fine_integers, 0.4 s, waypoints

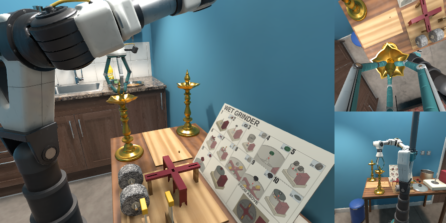R 366 -87 328, -1 1 -100, -97 25 1, 26, tips 0 -18 199, 15 11 199, -19 9 199. Base. Camera -297 -559 509, 87 34 -35, 34 -94 -5
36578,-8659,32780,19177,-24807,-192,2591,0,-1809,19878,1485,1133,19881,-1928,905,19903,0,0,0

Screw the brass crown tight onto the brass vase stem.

36547,-8397,32891,19246,-24849,-34,1223,0,-1384,19792,953,574,19711,-1111,639,19762,-9,13,0
